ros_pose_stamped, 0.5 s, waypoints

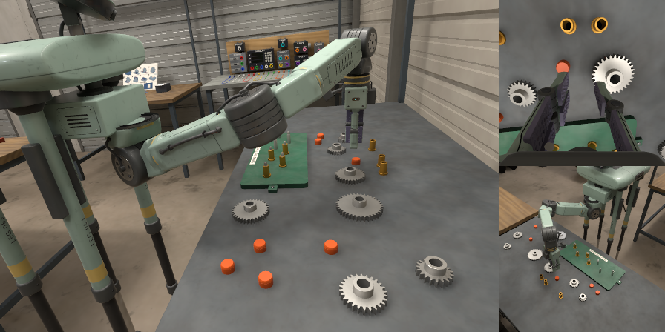R 769 163 90, -1 0 -100, -15 -99 0, 34. Base. Camera 639 -640 387, -19 89 -41, 98 16 -11
pose: {position: {x: 0.7692, y: 0.1634, z: 0.0902}, orientation: {x: -0.997, y: 0.075, z: 0.004, w: 0.001}}
gripper: {position: 0.0340}
base: {forward: 0.0000, left: 0.0000, turn_left: 0.000}

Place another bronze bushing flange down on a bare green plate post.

pose: {position: {x: 0.8403, y: 0.1272, z: 0.0713}, orientation: {x: -0.997, y: 0.075, z: 0.000, w: 0.000}}
base: {forward: 0.0001, left: 0.0000, turn_left: 0.000}
